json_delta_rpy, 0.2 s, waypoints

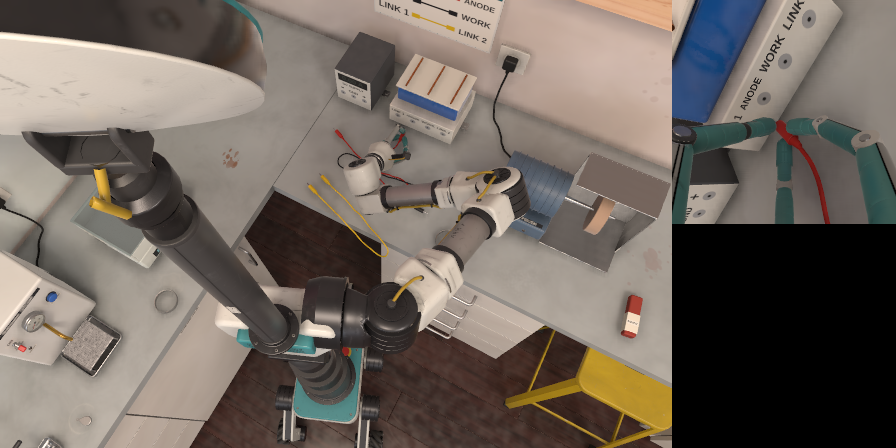R 654 -197 952, 77 -32 -56, -52 22 -83, 12, tips 0 -15 199, 9 4 202, -10 6 202. Base. Camera -176 -207 2282, 37 12 -92, 11 -99 -8

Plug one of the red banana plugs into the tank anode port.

{"arm": {"position": {"x": 2.2, "y": -1.8, "z": -2.2}, "rotation": {"roll": -0.1, "pitch": 0.0, "yaw": -0.6}, "grip": 0.06, "thumb": {"thumb_x": 0.0, "thumb_y": -0.5, "thumb_z": 0.5}, "index": {"index_x": -17.9, "index_y": -1.5, "index_z": -5.5}, "middle": {"middle_x": 18.4, "middle_y": -2.3, "middle_z": -6.0}}, "base": {"forward": 0.1, "left": 0.1, "turn_left": 0.0}}
